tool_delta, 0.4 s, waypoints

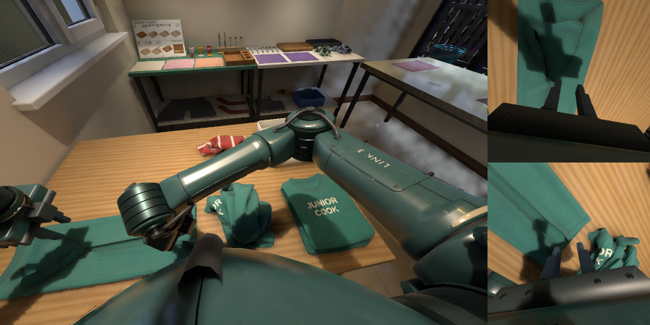R -150 426 195, -5 94 33, 35 -29 89, 31. L -445 413 179, -8 99 15, -15 -16 98, 28. Base. Head -10 46. Camera 1311, 0 72 69, 100 0 0

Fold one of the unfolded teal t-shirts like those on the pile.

R497501504505496542500 L465563507513490548500 B500500500
